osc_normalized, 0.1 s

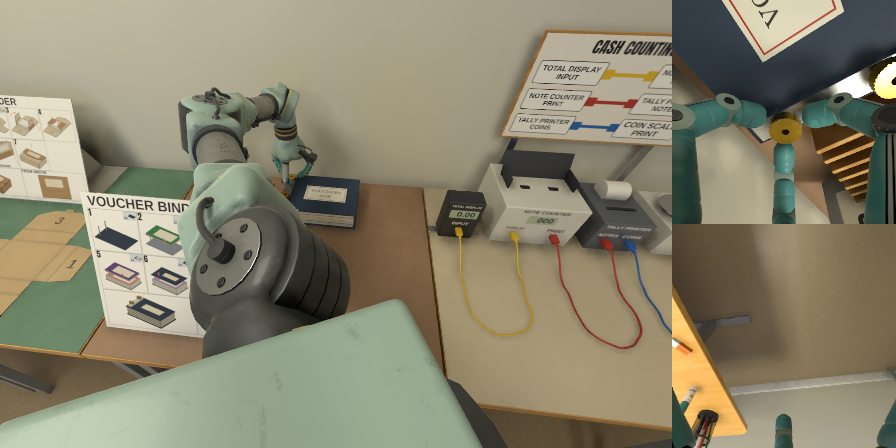R 245 -707 199, 0 0 -100, 90 44 0, 142, tips 0 -101 134, 88 51 134, -88 50 134. L 149 796 66, 0 0 -100, -45 -89 0, 32, tips 0 24 133, 21 -12 133, -20 -12 132. Base. Head 72 47. Camera 47 76 643, 21 64 -74, 95 -32 0

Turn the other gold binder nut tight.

[0.000, 0.000, 0.000, 0.000, 0.000, 0.000, -1.00, 0.000, 0.000, 0.000, 0.000, 0.000, 0.000, 0.000, 0.000, 0.000, 0.000, -0.003, 0.000, 0.000, 0.000, 0.000, 0.55, 0.000, 0.000, 0.000, 0.000, 0.000, 0.000, 0.000, 0.000, 0.000, 0.000, 0.000, 0.000, 0.000, 0.000]
